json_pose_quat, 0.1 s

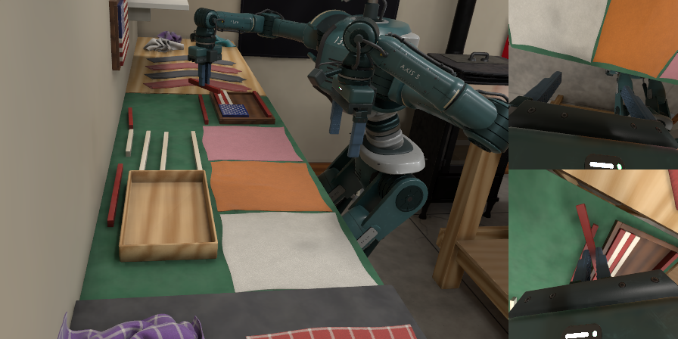R 443 -331 72, 0 0 -100, -80 -59 0, 11. L 219 420 172, 0 0 -100, 0 -100 0, 110. Base. Camera 582 1309 535, -18 -88 -43, -98 17 8
{"right": {"position": [0.443, -0.331, 0.072], "rotation": [0.001, -0.893, 0.450, 0.002], "gripper": 0.011}, "left": {"position": [0.219, 0.420, 0.172], "rotation": [0.002, 1.000, 0.000, 0.002], "gripper": 0.110}, "base": [0.000, 0.000, 0.000]}

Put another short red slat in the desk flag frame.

{"right": {"position": [0.422, -0.326, 0.073], "rotation": [-0.001, -0.860, 0.509, 0.003], "gripper": 0.009}}
